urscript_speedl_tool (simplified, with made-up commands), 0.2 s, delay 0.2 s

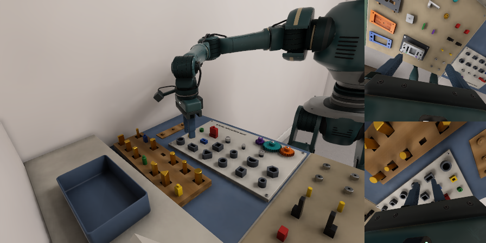R -1 326 579, 0 100 1, -32 -1 95, 31. L 416 149 246, 0 100 0, -83 0 56, 110. Base. Camera 420, -4 44 90, 100 8 0

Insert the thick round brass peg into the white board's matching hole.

right: speedl(in_tool([0.086, -0.074, 0.018, 0.01, 0.00, 0.35]), a=5)
right: rq_move(184)
left: speedl(in_tool([0.000, 0.000, 0.000, 0.00, 0.00, 0.00]), a=5)
left: rq_move(0)
set_base([0.000, 0.000, 0.00])
